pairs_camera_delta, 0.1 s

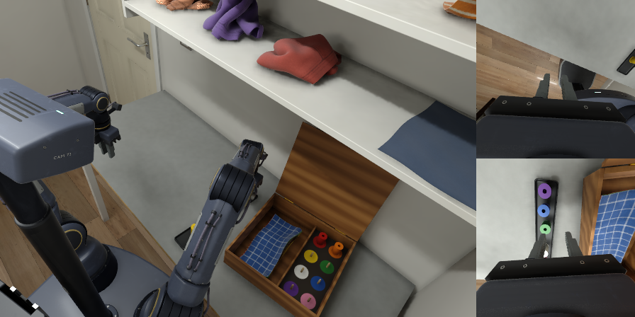R 22 131 1172, -9 70 71, 80 47 -36, 38. L -461 -22 1084, -10 70 70, 87 40 -28, 23. Base. Camera 1835, 10 -70 -70

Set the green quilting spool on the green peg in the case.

R: position x=-25 y=+3 z=+20 rotation rx=+0.1 ry=-0.1 rz=+0.1 | L: position x=+0 y=+0 z=+0 | base forward=+0 left=+0 turn_left=+0.0
